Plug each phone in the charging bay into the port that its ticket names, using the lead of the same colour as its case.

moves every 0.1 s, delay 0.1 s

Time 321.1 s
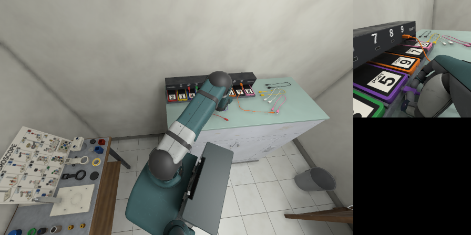C555 R591691429491572569598495519001t518535607i518558608m507545563e539583347 E434555

R500500503
hold
R500499502
hold
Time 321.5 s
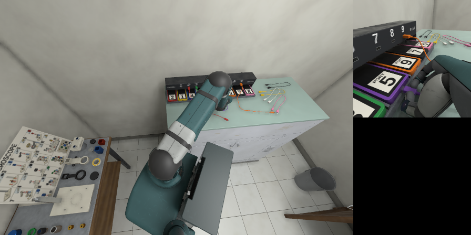C555 R591691429490572569598495519001t518535607i518558608m507545563e539583348 E434555

hold
R499500503
R499500505
R499499506500499500500t502519487i504482488
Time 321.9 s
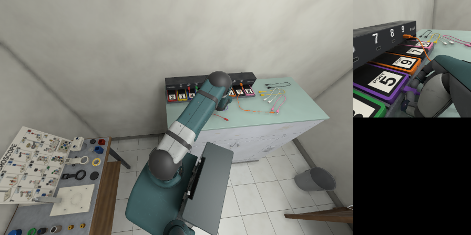C555 R590691430490572569598495519001t518535607i518558608m507545563e539583348 E434555

R499499506
R499499507
R499500508
R499500508
